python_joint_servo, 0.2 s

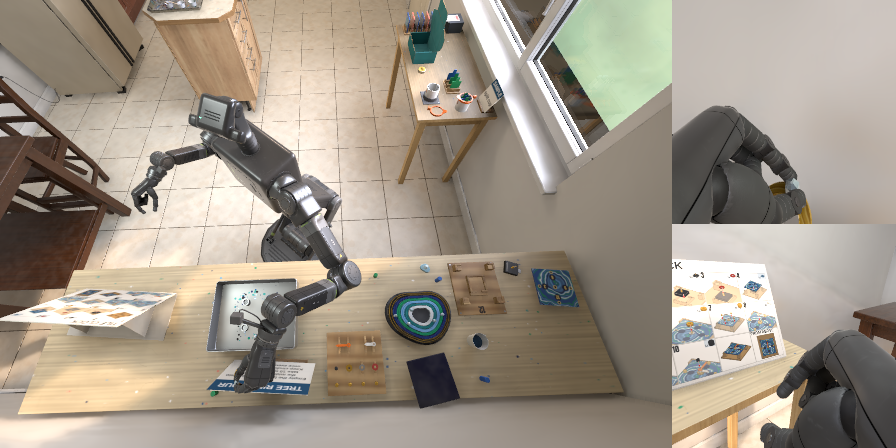R joints -13 38 28 132 55 -52 31, 417 -325 177, 49 48 -72, 87 -27 41, 14, tips 15 26 125, 15 67 125, 7 43 74, -10 40 66, -21 39 59. L joints 29 64 12 109 41 -72 72, 516 508 372, 72 -22 -65, -53 -78 -32, 1, tips 17 -34 124, 17 -55 125, 7 -45 63, -10 -43 56, -22 -42 51. Torso joints 304. Base. Camera 260 649 1154, -30 -29 -91, -65 76 -2
right.servo_j([-0.234, 0.659, 0.481, 2.296, 0.965, -0.906, 0.548])
right.gripper.move(0.014)
right.move_thumb(0.015, 0.026, 0.125)
right.move_index(0.015, 0.067, 0.125)
right.move_middle(0.007, 0.043, 0.074)
right.move_ring(-0.010, 0.040, 0.066)
right.move_little(-0.021, 0.039, 0.059)
left.servo_j([0.502, 1.115, 0.213, 1.899, 0.720, -1.249, 1.249])
left.gripper.move(0.001)
left.move_thumb(0.017, -0.034, 0.124)
left.move_index(0.017, -0.055, 0.125)
left.move_middle(0.007, -0.045, 0.063)
left.move_ring(-0.010, -0.043, 0.056)
left.move_little(-0.022, -0.042, 0.051)
torso.move(0.304)
base.move(0.000, 0.000, 0.000)

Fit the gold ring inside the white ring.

right.servo_j([-0.234, 0.659, 0.481, 2.295, 0.965, -0.905, 0.547])
right.move_thumb(0.015, 0.026, 0.124)
right.move_middle(0.006, 0.044, 0.074)
left.servo_j([0.505, 1.115, 0.211, 1.900, 0.719, -1.250, 1.251])
left.gripper.move(0.000)
left.move_thumb(0.020, -0.050, 0.119)
left.move_index(0.019, -0.042, 0.121)
left.move_ring(-0.011, -0.042, 0.056)
left.move_little(-0.022, -0.042, 0.050)
base.move(-0.029, 0.004, 0.111)
